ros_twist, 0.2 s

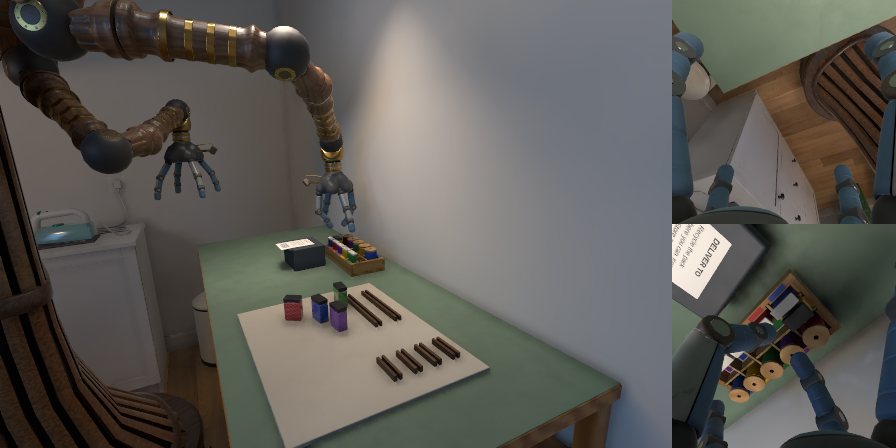R 771 -301 126, 1 -2 -100, 92 -39 1, 30, tips 0 -25 179, 135 0 167, 0 24 179, -128 0 171. L 447 140 252, 0 0 -100, 0 -100 0, 195, tips 0 110 179, 110 0 179, 0 -110 179, -110 0 179. Base. Camera -55 -1157 409, 67 70 -24, 71 -70 -5

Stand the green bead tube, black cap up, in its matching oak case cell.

right_twist: {linear: {x: -0.151, y: -0.151, z: 0.039}, angular: {x: 0.00, y: 0.00, z: 0.00}}
right_gripper: {position: 0.033}
right_thumb: {thumb_x: 0.000, thumb_y: 0.000, thumb_z: 0.000}
right_index: {index_x: 0.024, index_y: 0.000, index_z: -0.020}
right_middle: {middle_x: 0.000, middle_y: 0.000, middle_z: 0.000}
right_ring: {ring_x: -0.031, ring_y: 0.000, ring_z: -0.025}
left_twist: {linear: {x: 0.000, y: 0.000, z: 0.000}, angular: {x: 0.00, y: 0.00, z: 0.00}}
left_gripper: {position: 0.195}
left_thumb: {thumb_x: 0.000, thumb_y: 0.000, thumb_z: 0.000}
left_index: {index_x: 0.000, index_y: 0.000, index_z: 0.000}
left_middle: {middle_x: 0.000, middle_y: 0.000, middle_z: 0.000}
left_ring: {ring_x: 0.000, ring_y: 0.000, ring_z: 0.000}
cmd_vel: {linear: {x: 0.000, y: 0.000}, angular: {z: 0.00}}
